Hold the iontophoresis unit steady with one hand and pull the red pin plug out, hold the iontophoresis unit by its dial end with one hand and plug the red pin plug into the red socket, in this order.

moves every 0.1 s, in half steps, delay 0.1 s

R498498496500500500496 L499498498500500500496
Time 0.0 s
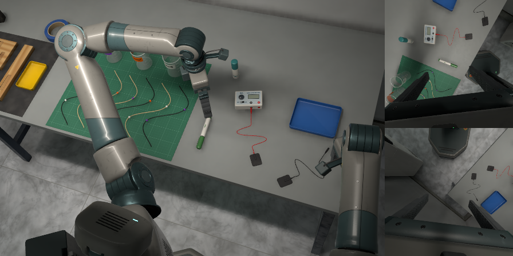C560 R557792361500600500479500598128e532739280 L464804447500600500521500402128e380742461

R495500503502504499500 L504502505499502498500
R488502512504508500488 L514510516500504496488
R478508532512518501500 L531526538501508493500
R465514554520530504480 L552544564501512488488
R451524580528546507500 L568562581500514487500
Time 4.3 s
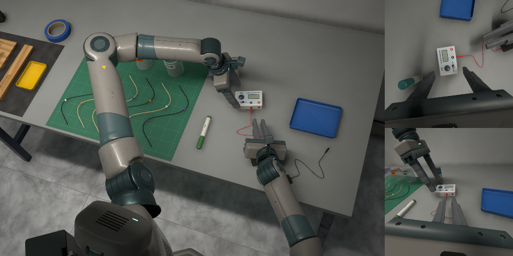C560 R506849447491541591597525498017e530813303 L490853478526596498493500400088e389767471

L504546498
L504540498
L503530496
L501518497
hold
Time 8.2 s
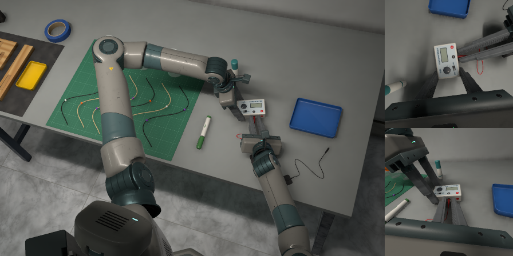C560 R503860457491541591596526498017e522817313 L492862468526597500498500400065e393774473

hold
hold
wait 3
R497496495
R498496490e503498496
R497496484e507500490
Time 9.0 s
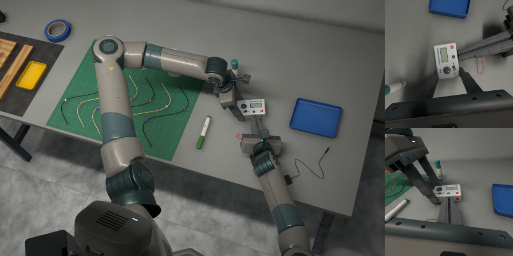C560 R504860457491541591596526498005e522817313 L492862468526597500498500400065e393774473

R497496479e508504485
R498496477e509506482
R498496477e508506485
R505496482e508496489
R512498488e507488497
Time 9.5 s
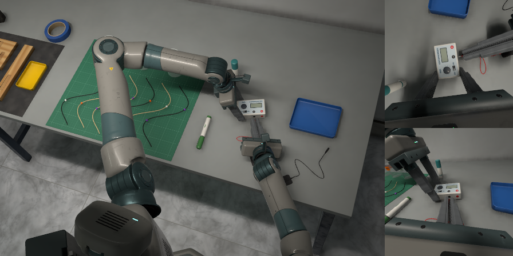C560 R503860454491541591596526498005e524819310 L492862467526597500498500400065e393774473

R523498492e509478500
R529498495e509470505
R530498499e506466508
R525498502e502468514
R514496502e500474513
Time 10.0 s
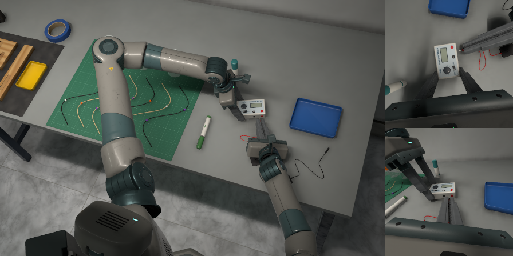C560 R509860453491541591596526498005e526815309 L492862468526597500498500400065e393774473

R507498501
hold
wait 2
R499498498
R499498503
R500498504
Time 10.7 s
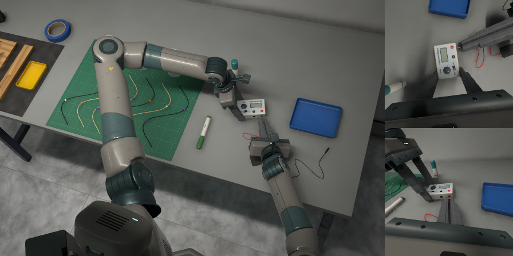C560 R510860454491541591596526498005e526812310 L492862468526597500498500400065e393774473

R499498507
R499498507
R497498508500498500500
R498498510
R498498514
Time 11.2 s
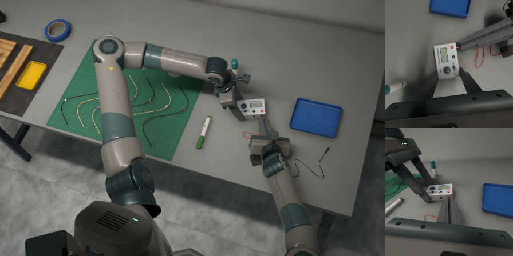C560 R511860455490541591596527498005e525810312 L492862468526597500498500400065e393774473

R498498514
R498498514
R499498512
R498498510502500499500
R496498502
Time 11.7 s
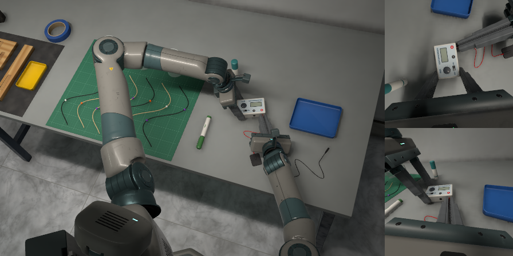C560 R511860458489541590596526499005e523806316 L492862468526597501500501400065e393774473

R497498493
R497498488500502500500
R496498486
R497498488500502500500
hold
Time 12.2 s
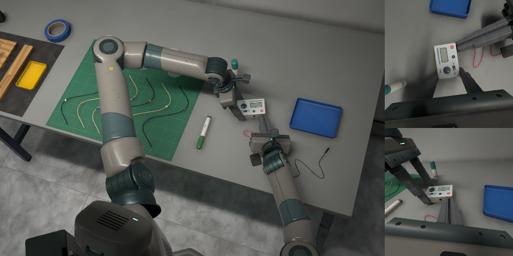C560 R511860458490541591596526499005e524808315 L492862468526597500498500400065e393774473

R497498495
hold
hold
R498498496500500500512
hold
